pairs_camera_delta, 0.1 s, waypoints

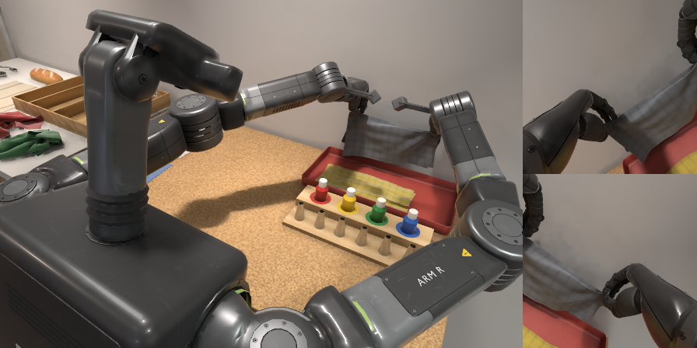R 434 -102 905, 18 53 83, 44 -80 41, 0, tips 16 42 122, 23 57 125, 6 57 125, -11 43 56, -22 42 51. L 262 -170 994, 23 55 80, -55 75 -36, 0, tips 17 -46 122, 23 -58 125, 7 -56 124, -10 -43 56, -22 -42 51. Base. Camera 1380, 3 -83 -56

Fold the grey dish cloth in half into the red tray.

R: position x=+0 y=-1 z=+0 rotation rx=-0.5 ry=+0.1 rz=+0.3 thumb thumb_x=+1 thumb_y=+11 thumb_z=-4 index index_x=-1 index_y=-7 index_z=-3 middle middle_x=-1 middle_y=-7 middle_z=-4 ring ring_x=+0 ring_y=+0 ring_z=+0 little little_x=+1 little_y=-1 little_z=+1 | L: position x=+0 y=+0 z=+0 grip=+1 thumb thumb_x=+0 thumb_y=-9 thumb_z=-4 index index_x=-1 index_y=+7 index_z=-2 middle middle_x=-1 middle_y=+6 middle_z=-3 ring ring_x=+0 ring_y=+0 ring_z=+0 little little_x=+1 little_y=+1 little_z=+1 | base forward=+0 left=+0 turn_left=+0.0
